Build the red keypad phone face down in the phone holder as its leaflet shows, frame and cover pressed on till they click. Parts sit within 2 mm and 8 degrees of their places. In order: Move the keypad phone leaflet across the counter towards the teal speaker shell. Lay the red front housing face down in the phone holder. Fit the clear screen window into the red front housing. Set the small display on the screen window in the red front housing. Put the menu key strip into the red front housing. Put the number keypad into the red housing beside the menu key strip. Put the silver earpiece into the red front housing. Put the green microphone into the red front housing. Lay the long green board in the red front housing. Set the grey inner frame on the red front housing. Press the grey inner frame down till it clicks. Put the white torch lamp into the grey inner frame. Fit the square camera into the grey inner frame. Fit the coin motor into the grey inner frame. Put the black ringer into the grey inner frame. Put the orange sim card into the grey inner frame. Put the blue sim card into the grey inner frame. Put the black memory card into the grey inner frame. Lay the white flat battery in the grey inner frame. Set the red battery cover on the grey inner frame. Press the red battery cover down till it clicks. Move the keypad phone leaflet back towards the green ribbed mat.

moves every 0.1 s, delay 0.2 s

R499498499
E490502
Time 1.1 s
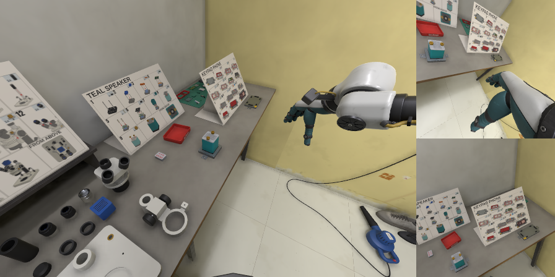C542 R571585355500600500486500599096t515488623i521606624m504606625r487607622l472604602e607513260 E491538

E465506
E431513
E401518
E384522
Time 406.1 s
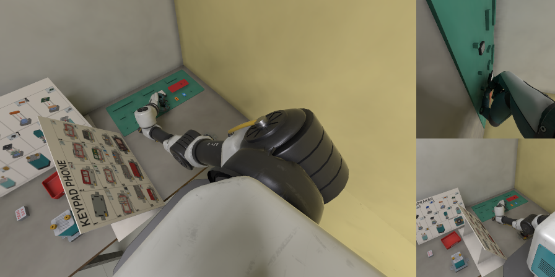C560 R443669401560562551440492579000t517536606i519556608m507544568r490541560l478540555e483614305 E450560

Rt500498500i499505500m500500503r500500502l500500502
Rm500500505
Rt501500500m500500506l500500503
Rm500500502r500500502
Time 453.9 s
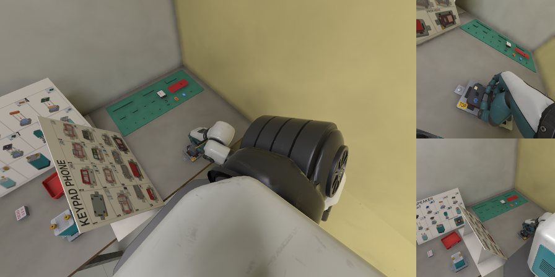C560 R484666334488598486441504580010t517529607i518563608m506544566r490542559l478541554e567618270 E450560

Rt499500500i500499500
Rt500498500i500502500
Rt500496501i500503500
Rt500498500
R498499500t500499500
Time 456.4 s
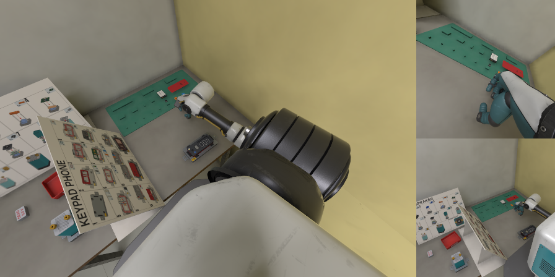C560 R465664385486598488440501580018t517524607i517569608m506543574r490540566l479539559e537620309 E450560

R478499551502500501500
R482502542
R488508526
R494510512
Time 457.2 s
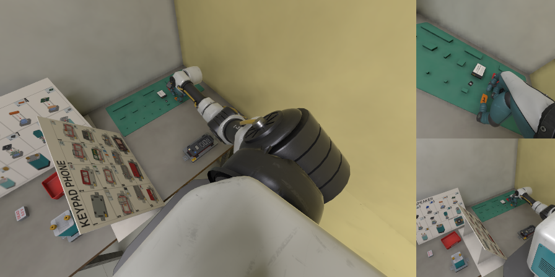C560 R455668409484598489440499580018t517524607i517569608m506543574r490540566l479539559e512611324 E450560

hold
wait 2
R501497498
hold
R501497498
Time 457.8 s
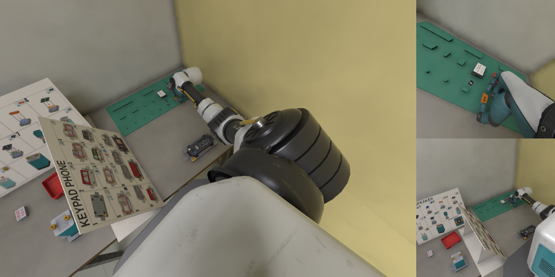C560 R455668409484598489440499580018t517524607i517569608m506543574r490540566l479539559e512611324 E450560

hold
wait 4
R500502499
R500506499
hold
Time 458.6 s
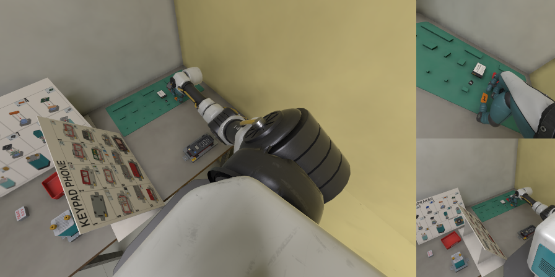C560 R455668409484598489440499580018t517524607i517569608m506543574r490540566l479539559e512611324 E450560

R500500499
hold
Rt500505500i500495500
hold
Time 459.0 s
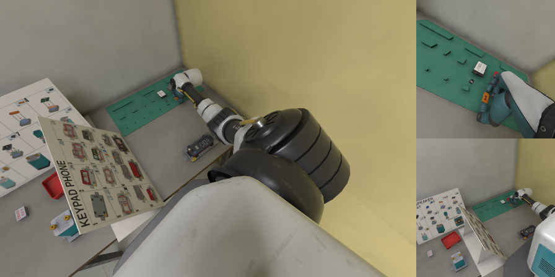C560 R455670409484598489440499580018t517524607i517569608m506543574r490540566l479539559e511611324 E450560

Ri500495500
Rt500502500
hold
Rt500498499
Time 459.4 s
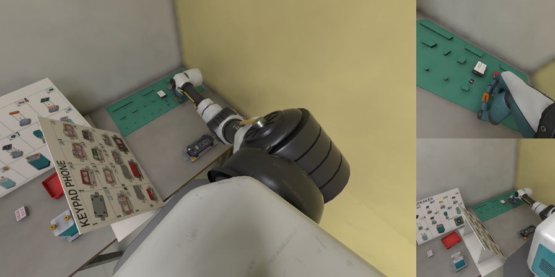C560 R455670409484598489440499580010t517529607i517564608m506543574r490540566l479539559e511611324 E450560

Ri500498499m500500499r500500499
Rt500499499l500500499
Rm500500499r500501499
Rt500504501m500500501r500500501l500500501
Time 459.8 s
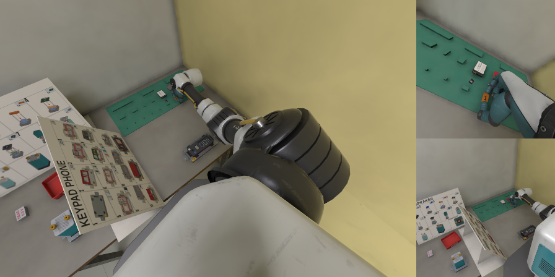C560 R455670409484598489440499580011t517527606i518563608m506543573r490540565l479540559e511611324 E450560

Rt500500501m500500501l500500501
Rm500501500r500500499l501500500
Rt500499499m500500499
R500496498t500500499i500498499l500500499
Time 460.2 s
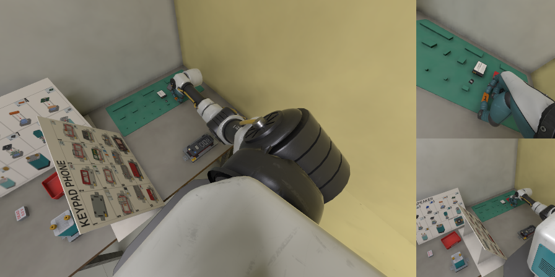C560 R455670409484598489440499580011t517528607i518563608m506543573r490540566l479539559e511611324 E450560

R500492498i500499500m500500499
R501488498i500499500l500500499
R501487498
R501488497
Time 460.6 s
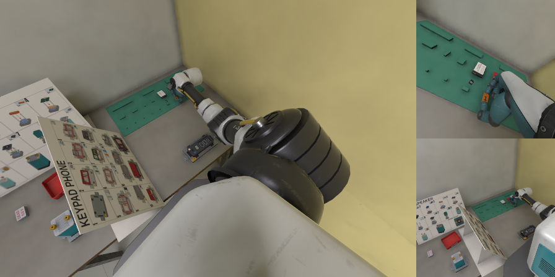C560 R455667409484598489440499580011t517528606i518563608m506544572r490540564l479540558e512611324 E450560

R501489495
R503491490
R507494484
R510496479
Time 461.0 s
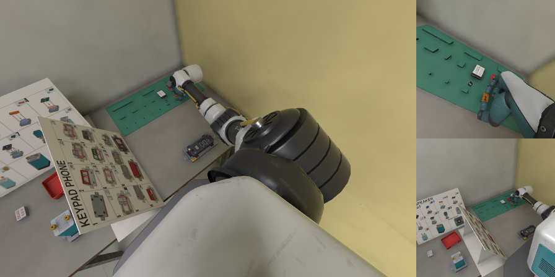C560 R456664408484598489440499580011t517528606i518563608m506544572r490540564l479540558e515612322 E450560

R512497477
R512498475
R512499475501500499500
R511498475
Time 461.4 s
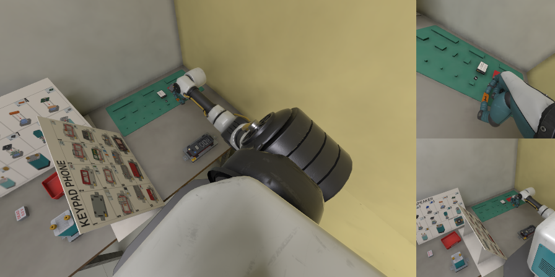C560 R461664398484598490440499580011t517528606i518563608m506544572r490540564l479540558e525617317 E450560

R511498475
R512498475
R512499475
R511499476500500499500
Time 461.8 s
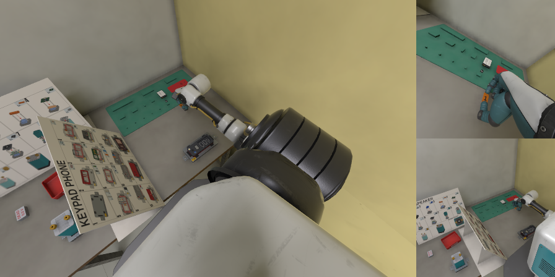C560 R465664389485598491440499580011t517528606i518563608m506544572r490540564l479540558e536620310 E450560

R511499476
R512499476
R512499475
R511499475
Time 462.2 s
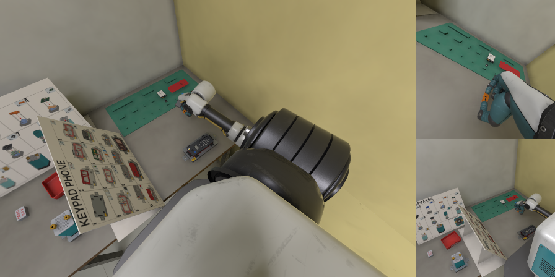C560 R470664378486599491440499580011t517528606i518562608m506544572r490540564l479540558e545620305 E450560

R511499476500499499500
R511499476
R511498476
R511499475500500499500
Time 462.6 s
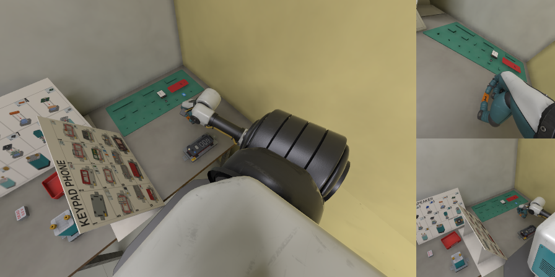C560 R475664369487599491440499580011t517528606i518562608m506544572r490540564l479540558e554619299 E450560

R511499475
R511499476
R511499476
R511499476500500499500
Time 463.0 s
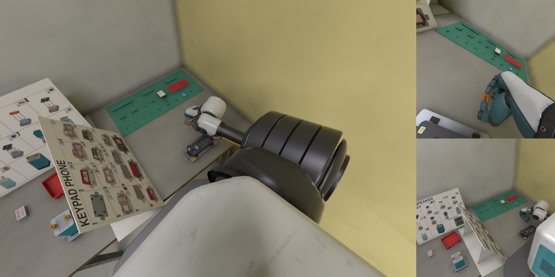C560 R479663359488599491440500580011t517528606i518562608m506544572r490540564l479540558e563617293 E450560

R510499476
R510499476
R510500476
R510500476500500499500
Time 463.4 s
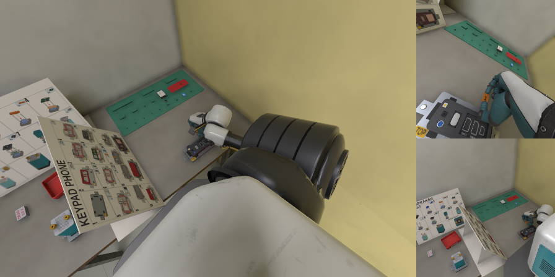C560 R485663348488599492440500580011t517528606i518562608m506544572r490540564l479540558e570614287 E450560

R510499477
R509499480
R506499485
R503500491
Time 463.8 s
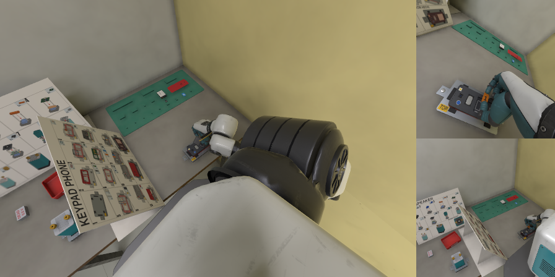C560 R489663340489599492440500580011t517528606i518562608m506544572r490540564l479540558e575611280 E450560

R500501496
R499502499
hold
hold
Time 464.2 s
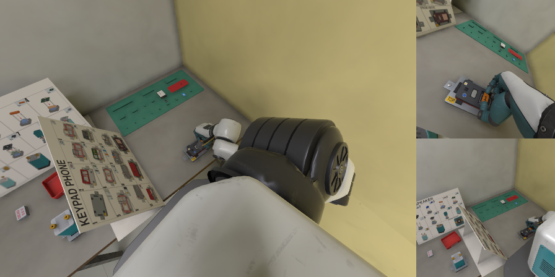C560 R490664338489599492440500580011t517528606i518562608m506544572r490540564l479540558e576610277 E450560

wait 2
R498499500501500500500
R497499501
R497500501
hold
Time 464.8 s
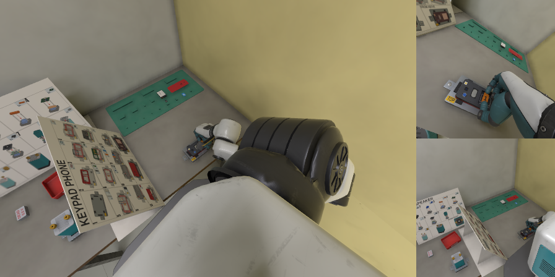C560 R490664338489599492440500580011t517528606i518562608m506544572r490540564l479540558e576611277 E450560

hold
hold
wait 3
R498500499502496502500
R498502499504493505500
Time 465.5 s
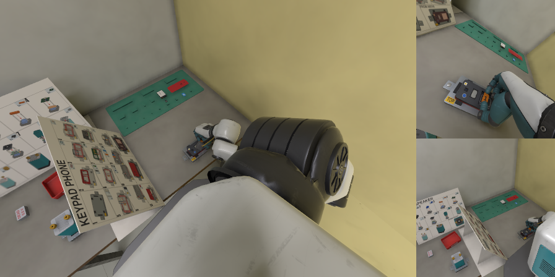C560 R489664338489599493440499580011t517528606i518562608m506544572r490540564l479540558e575611277 E450560

R498503500503494504500
R499503500501498502500
R498501500
hold
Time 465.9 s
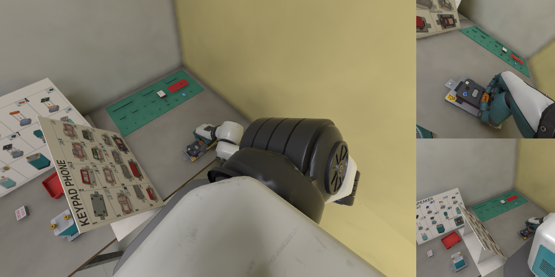C560 R489666338485599495435493575011t517528606i518562608m506544572r490540564l479540558e578609277 E450560

hold
hold
hold
hold
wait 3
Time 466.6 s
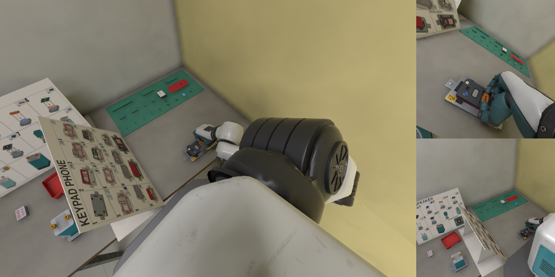C560 R489666338484599495435493576011t517528606i518562608m506544572r490540564l479540558e578609277 E450560

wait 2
Ri500499500
R498500500t500498500i500502500
Rt500496500i500504500
Rt500497500
Rt500500501i499504500m500500501r500500501l500500501
R500497501
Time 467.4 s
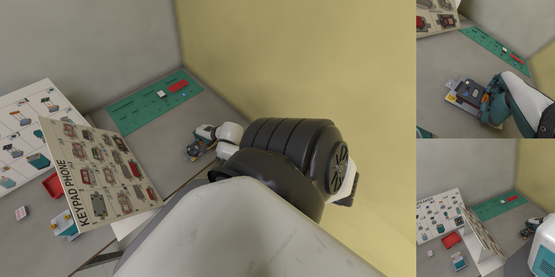C560 R489666338484599495435493576015t517525606i518566608m506544572r490540564l479540558e578609277 E450560

R503494503t500501500
R503493503m500500501
R501496502r500500501l500500501
Rm500500501
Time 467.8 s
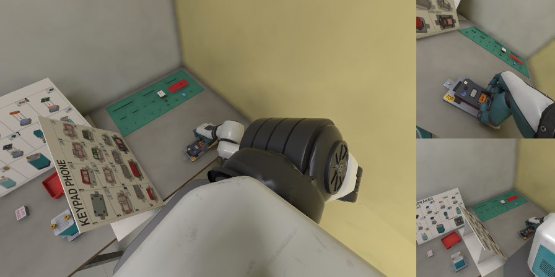C560 R490665339484599495435493576015t517526606i517568608m506544573r490540565l479540559e580606280 E450560

hold
hold
hold
hold
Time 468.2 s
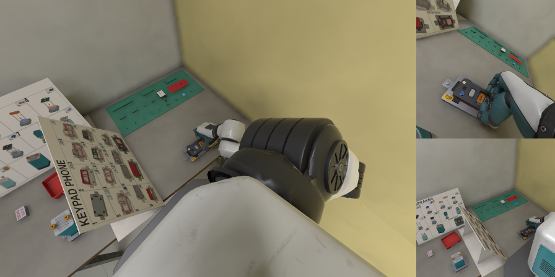C560 R490664339484599495435493576015t517526606i517568608m506543574r490540566l478540559e581606281 E450560

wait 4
R499491498t498488502i498511501
R500484496500500499500t498484511i498520515
R504485488500501496500t499480516i499520517
R508493480500503492500t500485514i500511511
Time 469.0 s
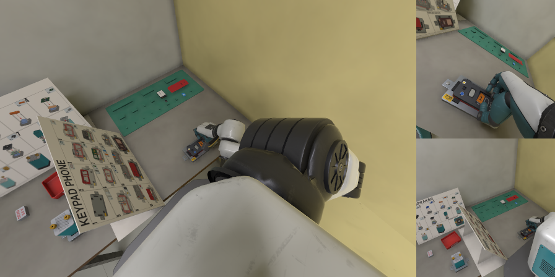C560 R491662339484599495435493576025t516520608i516575610m506543574r490540566l478540559e583603283 E450560

R508497479500503492500t501491507i500505503
R505498484500502494500
R502499492t500499500
Rt499499500
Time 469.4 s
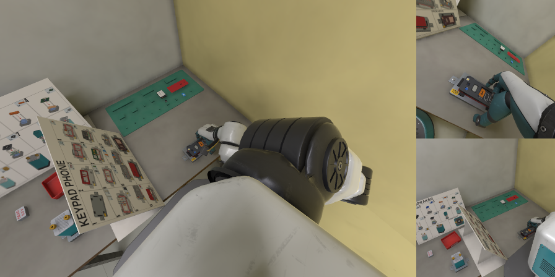C560 R494659332493600496437499578052t516501624i515592625m506544574r490540566l478540559e581606273 E450560

hold
R498499500
hold
hold
